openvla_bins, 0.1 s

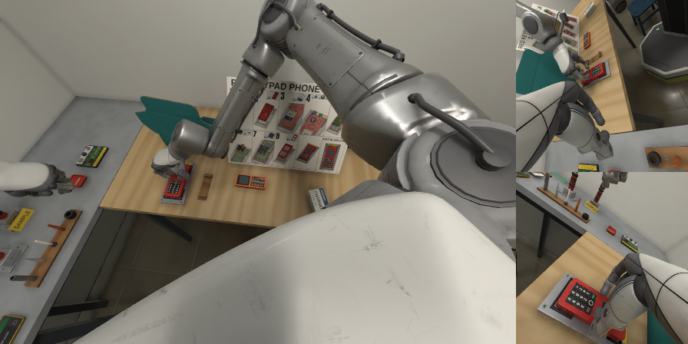R -288 19 674, -1 53 85, -99 -12 6, 12, tips 16 30 122, 18 69 124, 7 47 80, -11 43 71. L -542 54 524, -30 33 90, -91 17 -37, 2, tips 17 -37 122, 19 -64 124, 7 -47 81, -11 -43 71. Base. Head -29 60. Camera 1441, 0 -50 -87

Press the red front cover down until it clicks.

128 128 128 128 128 128 26 128 128 128 128 127 127 128 128 128 128 128 128 128 128 128 128 128 128 6 128 128 128 128 128 128 128 128 128 128 128 128 128 128 128 128 128
